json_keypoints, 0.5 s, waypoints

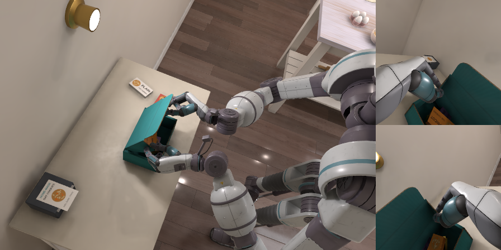R 631 -10 156, 78 46 -43, 52 -86 1, 0, tips 23 47 153, 24 71 155, 8 56 79. L 619 185 159, 80 -40 -44, -45 -89 -1, 0, tips 23 -47 153, 24 -71 155, 9 -56 79. Base. Camera 504 646 1112, 2 -55 -84, -92 -34 20
{"right": {"points": [537.7, -65.3, 206.9, 625.9, -1.2, 155.8, 636.2, -18.3, 156.0], "thumb": [23.1, 46.5, 152.8], "index": [24.2, 70.7, 155.1], "middle": [8.5, 55.6, 78.8]}, "left": {"points": [522.4, 233.0, 211.7, 614.4, 175.8, 159.3, 623.4, 193.6, 159.4], "thumb": [23.1, -46.6, 152.7], "index": [24.2, -71.4, 154.8], "middle": [8.7, -55.6, 78.8]}, "base": [0.0, 0.0, 0.000]}

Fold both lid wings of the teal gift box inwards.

{"right": {"points": [521.0, -73.1, 166.2, 610.6, -7.9, 119.0, 620.8, -25.1, 119.1], "thumb": [23.3, 60.6, 147.2], "index": [26.8, 53.1, 148.9], "middle": [8.4, 55.6, 78.6]}, "left": {"points": [504.8, 240.0, 172.4, 598.1, 181.7, 123.4, 607.2, 199.9, 123.4], "thumb": [23.9, -60.3, 148.3], "index": [26.7, -54.4, 148.9], "middle": [8.7, -54.8, 79.4]}, "base": [0.2, 0.0, 0.000]}
